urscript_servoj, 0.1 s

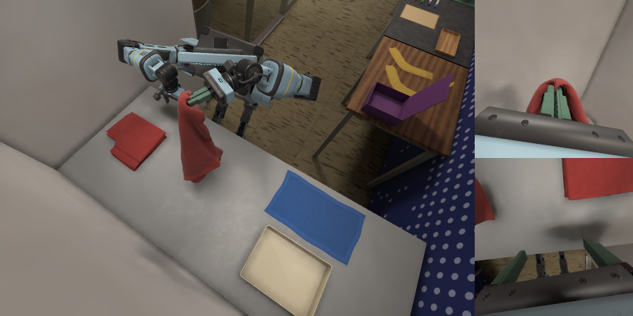R joints 155 34 -87 111 -60 99 -100, 416 -119 1016, 0 0 -100, 0 -100 0, 110. L joints 5 141 73 84 104 -36 26, 597 145 1387, 85 -52 -9, -52 -85 -2, 3. Torso joints 278. Base. Camera 929 448 1907, -40 -16 -90, -45 89 4
servoj([2.6981, 0.5870, -1.5098, 1.9316, -1.0393, 1.7306, -1.7384]) # right
rq_move(0) # right
servoj([0.0936, 2.4606, 1.2711, 1.4686, 1.8213, -0.6202, 0.4600]) # left
rq_move(248) # left
set_torso([0.278])
set_base([0.000, 0.000, 0.0000])

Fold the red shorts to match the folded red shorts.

servoj([0.1167, 2.4890, 1.2629, 1.4356, 1.7938, -0.6005, 0.5055]) # left
rq_move(255) # left
